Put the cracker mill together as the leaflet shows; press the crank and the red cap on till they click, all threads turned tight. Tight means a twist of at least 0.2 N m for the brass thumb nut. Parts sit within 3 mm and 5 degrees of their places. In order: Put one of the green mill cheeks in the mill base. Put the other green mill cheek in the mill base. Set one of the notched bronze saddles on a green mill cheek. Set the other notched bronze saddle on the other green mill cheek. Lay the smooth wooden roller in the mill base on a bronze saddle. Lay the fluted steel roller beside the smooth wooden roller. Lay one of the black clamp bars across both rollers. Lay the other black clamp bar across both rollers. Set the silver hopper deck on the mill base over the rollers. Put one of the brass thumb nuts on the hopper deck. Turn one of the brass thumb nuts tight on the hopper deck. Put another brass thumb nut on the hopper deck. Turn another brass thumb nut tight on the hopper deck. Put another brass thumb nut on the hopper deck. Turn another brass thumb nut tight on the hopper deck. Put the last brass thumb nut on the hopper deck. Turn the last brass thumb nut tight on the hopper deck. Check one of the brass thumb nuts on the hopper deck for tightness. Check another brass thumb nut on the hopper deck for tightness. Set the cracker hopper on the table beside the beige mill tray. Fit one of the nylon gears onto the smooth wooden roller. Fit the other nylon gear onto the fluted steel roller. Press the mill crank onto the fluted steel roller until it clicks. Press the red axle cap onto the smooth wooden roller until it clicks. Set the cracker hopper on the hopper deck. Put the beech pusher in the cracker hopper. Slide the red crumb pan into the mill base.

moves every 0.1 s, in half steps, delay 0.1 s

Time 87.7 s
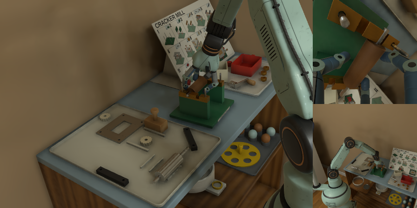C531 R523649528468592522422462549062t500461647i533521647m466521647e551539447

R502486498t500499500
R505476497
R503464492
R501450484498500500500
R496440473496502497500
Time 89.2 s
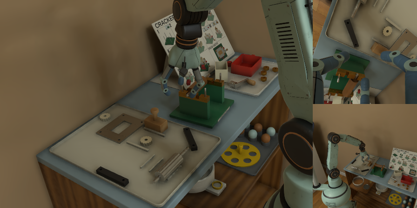C531 R505628477487599509420484558065t500460647i535521647m466521647e551521408

R458508398490504488500
R460518402490504488500
R467538417491502490500
R473560433493502493500
R478582448493502495500
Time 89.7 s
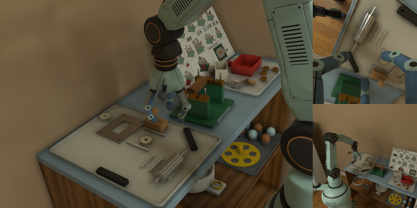C531 R497634454497600503421496561065t500460647i535521647m466521647e549520404

R486590465
R492584476496500499500
R494568485
R497546491500500500500
R499526496
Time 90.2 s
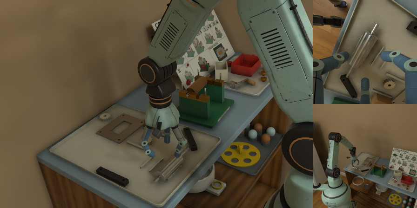C531 R493656446500600500422500562065t500460647i535521647m466521647e536527412

R500512498
hold
R500500500
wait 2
R500506500
R500512500500498500500
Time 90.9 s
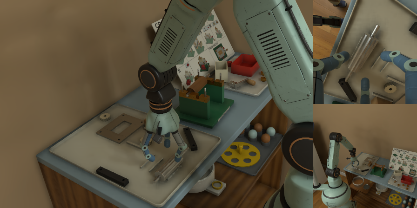C531 R493658446500600500422500562065t500460647i535521647m466521647e534528413

R498520500
R498526502500496500500
R498530502
R500530500500498500500
R500524500
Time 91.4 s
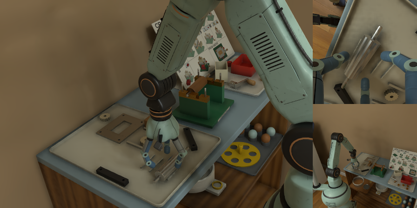C531 R493665446500600500420500560065t500460647i535521647m466521647e531530415

R500522500
R500514500
R500508500
R500504500
R500502500
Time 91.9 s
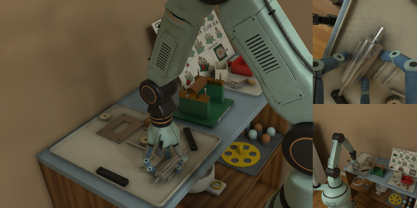C531 R493669446500600500420500560065t500460647i535521647m466521647e527533418

hold
hold
Rt500519500i491495500m508495500
hold
hold
Rt500520496i496497499m504497500
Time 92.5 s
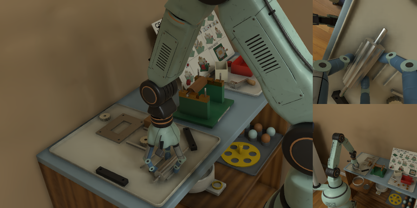C531 R493669446500600500420500560049t500470649i529518647m471518647e527533418

Rt500526492i494494498m506494499
Rt500530489i492491497m508490498
Rt500532484i491485496m509485496
Rt500533481i490479494m511479494
Ri489474493m511474492
Rt500533480i488474492m512473491
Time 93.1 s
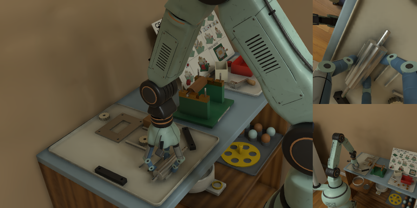C531 R493669446500600500420500560046t500476648i527521647m473521648e527533418

hold
hold
R500496500
R500490500
R500478500
R500468500
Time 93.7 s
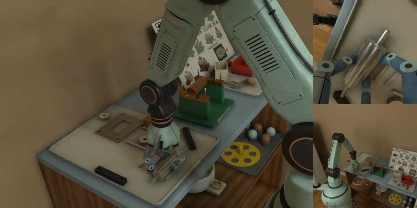C531 R493668446500600500420500560046t500475648i527520647m473519647e528532417

R500456500
R500454500
R500464500
R500478500
R500488500
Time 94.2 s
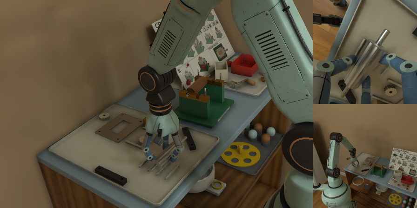C531 R493658446500600500420500560046t500475648i527520647m473519647e534527413

hold
hold
R500482500
R500464500
R500438500
